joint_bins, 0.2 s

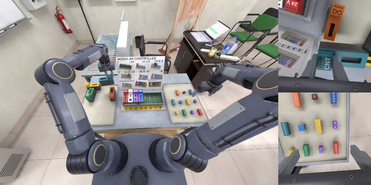R joints 24 18 -9 93 -16 59 -25, 400 -465 181, 0 0 -100, 0 -100 0, 110. L joints 2 47 12 62 -29 76 26, 601 211 194, 0 0 -100, -20 98 0, 29. Torso joints 526. Base. Head -2 54. Camera 46 -3 729, 58 -2 -81, -4 -100 0

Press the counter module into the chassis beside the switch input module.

128 128 128 128 128 128 128 255 105 124 119 140 136 125 196 1 128 128 128 128 128 128
